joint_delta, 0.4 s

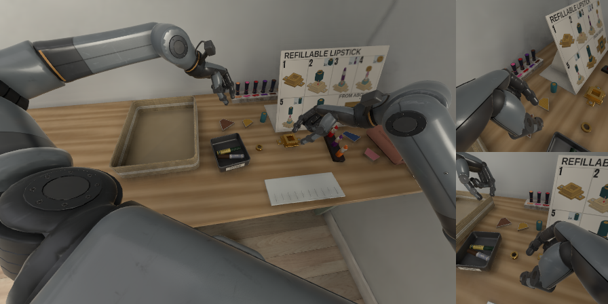R joints 33 51 -20 127 80 -78 47, 489 -64 151, -35 45 -82, 89 45 -13, 17, tips 17 23 124, 26 69 125, 6 44 75, -13 41 66. L joints 58 94 -53 108 -75 48 -143, 542 195 179, -9 -46 -88, -100 1 9, 11, tips 17 -27 123, 25 -65 125, 6 -43 75, -13 -40 66. Torso joints 546. Base. Head 22 54. Camera 118 27 491, 55 22 -81, 37 -93 0

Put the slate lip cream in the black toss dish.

done
